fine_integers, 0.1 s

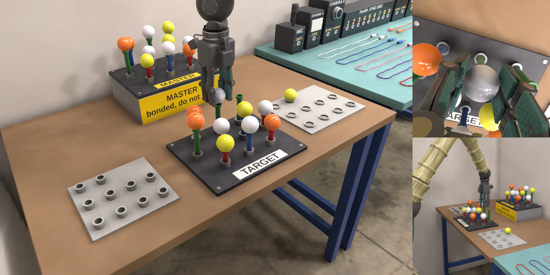R 731 -135 128, 0 0 -100, -29 -96 0, 40. Camera 257 476 514, 54 -63 -56, -78 -63 -4
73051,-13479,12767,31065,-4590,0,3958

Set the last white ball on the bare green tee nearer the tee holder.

73007,-13526,12346,31083,-4588,47,3165
